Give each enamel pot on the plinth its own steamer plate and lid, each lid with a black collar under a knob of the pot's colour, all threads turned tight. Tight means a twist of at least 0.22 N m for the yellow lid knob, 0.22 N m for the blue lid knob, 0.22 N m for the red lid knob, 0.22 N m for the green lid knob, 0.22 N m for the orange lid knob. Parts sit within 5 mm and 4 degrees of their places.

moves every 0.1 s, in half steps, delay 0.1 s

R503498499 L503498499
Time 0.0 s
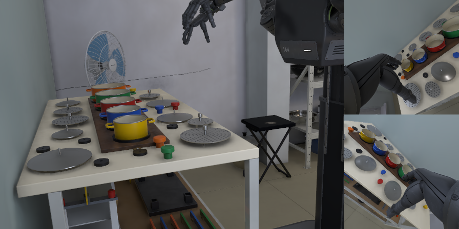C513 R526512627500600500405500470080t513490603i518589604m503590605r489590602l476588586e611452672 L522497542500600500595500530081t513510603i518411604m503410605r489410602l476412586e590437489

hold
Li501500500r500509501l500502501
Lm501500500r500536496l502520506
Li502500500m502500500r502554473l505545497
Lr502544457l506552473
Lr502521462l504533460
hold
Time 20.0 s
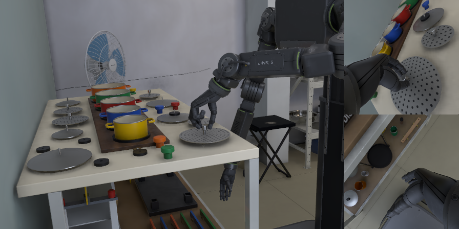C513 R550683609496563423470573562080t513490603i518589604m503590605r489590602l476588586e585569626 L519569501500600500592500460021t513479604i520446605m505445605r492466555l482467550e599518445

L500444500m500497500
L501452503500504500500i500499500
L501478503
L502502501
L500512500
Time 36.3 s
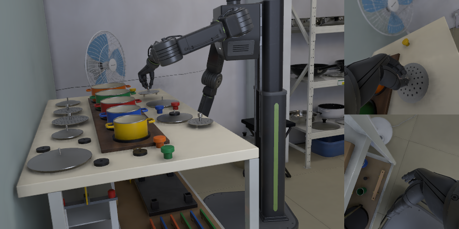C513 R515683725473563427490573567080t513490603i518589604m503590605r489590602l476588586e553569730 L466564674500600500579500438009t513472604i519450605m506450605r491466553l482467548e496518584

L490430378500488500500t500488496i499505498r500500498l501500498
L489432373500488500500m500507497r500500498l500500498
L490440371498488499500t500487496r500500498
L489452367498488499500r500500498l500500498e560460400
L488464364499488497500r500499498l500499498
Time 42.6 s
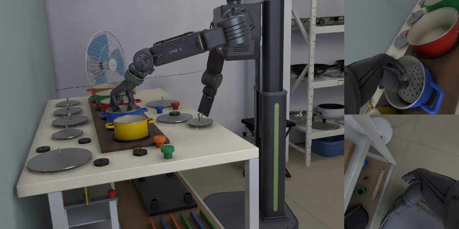C513 R515683725473564427490573568080t513490603i518589604m503590605r489590602l476588586e553569730 L453564542500600500597500477022t512479604i520444605m505444605r492464548l482466544e547503529

L520440437500494500500t501502500r500500503l500501503
L528458408500486500500t501506500i500494500m500494500r500500503
L532476390500480500500t500511500i500489500m500489500r500500502l501500501
L535490381500474500500t500511500i500489500m500489500l501500501
L537498377500472500500r500500502l501500501
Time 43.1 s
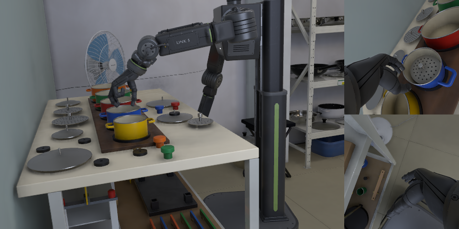C513 R515683725473564427490573568080t513490603i518589604m503590605r489590602l476588586e553569730 L458555526500600500599500485043t513488604i520433605m505433605r492465553l482467548e553500528

L537500377500472500500l500500501
L537502377500472500500r500500501l500500502
L536506379498472499500r500501501
L536512379498472499500
L535524383497472501500
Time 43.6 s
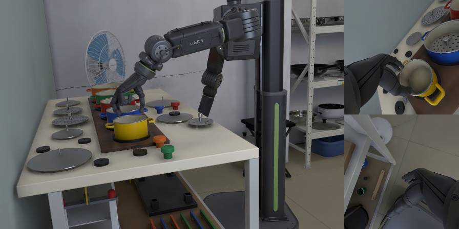C513 R515683725473564427490573568080t513490603i518589604m503590605r489590602l476588586e553569730 L465556500500600501600500505053t513493604i520428605m505428605r492466555l482467550e556499527

L533538389497472501500
L529550404498474499500
L523558423498476499500
L515556450e460524511
L510548472498490499500
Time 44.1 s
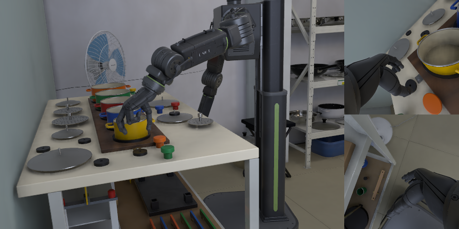C513 R515683725473564428490573568080t513490603i518589604m503590605r489590602l476588586e553569730 L471566479500600501597500524053t513493604i520428605m505428605r492466556l482467550e548504529

L507532487
L503518497
L502508501
hold
hold
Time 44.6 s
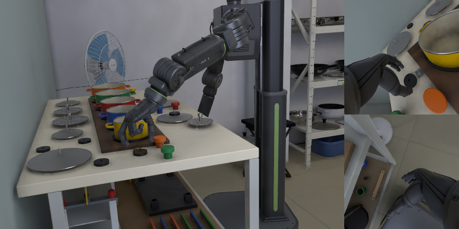C513 R515683725473564427490573568080t513490603i518589604m503590605r489590602l476588586e553569731 L471571477500600501596500526053t513493604i520428605m505428605r492466556l482467550e545506530

hold
L501510503497500501500
L501522503
L502530501
L502530501
L504524501
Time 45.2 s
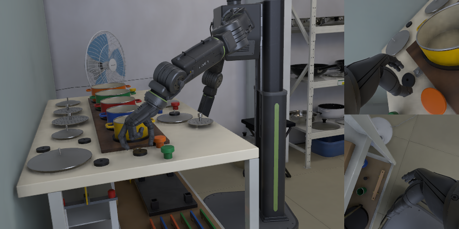C513 R515683725473564427490573568080t513490603i518589604m503590605r489590602l476588586e553569731 L471574477500600500597500526053t513493604i520428605m505428605r492466556l482467550e544508531

L503518503t500496500i500503500m500503500
Lt500490500i500509500m500508500
L501504503t500487500i500513500m500512500
Lt500493500i500508500m500509500
Lt500495500i500501500m500501500r500500499l500500499
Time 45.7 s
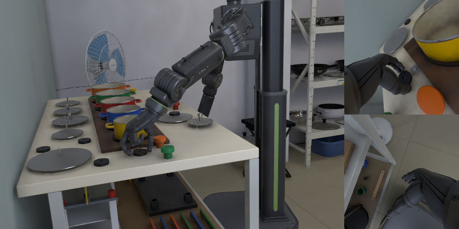C513 R515683725473563427490573568080t513490603i518589604m503590605r489590602l476588586e553569731 L471578477500600500596500526039t513487604i520436605m505435605r492466556l482467550e543510532

Lt501490499i500501500m500501499r500500498l500500498
Lt501486498i500504500m500503499r500500497
Ll501500498
Lt501487498i499507499m500507499r500500498l501499498
Lt501487497i499508498m500508498r500500498
